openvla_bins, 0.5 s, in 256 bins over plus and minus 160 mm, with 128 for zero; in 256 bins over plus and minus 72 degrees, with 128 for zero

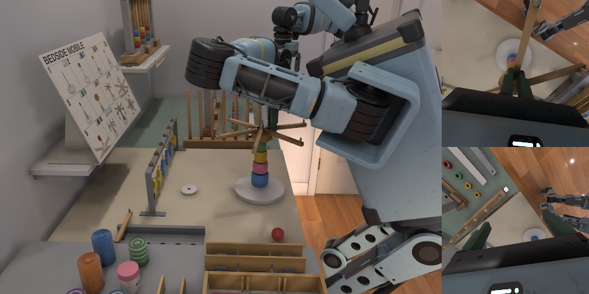R 230 -282 1349, 1 90 43, 88 20 -43, 110. L 161 -65 1098, 1 90 43, 22 42 -88, 11. Base. Camera 653, -1 -90 -43

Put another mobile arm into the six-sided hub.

128 128 128 128 128 128 255 127 134 116 129 174 150 0 128 128 128
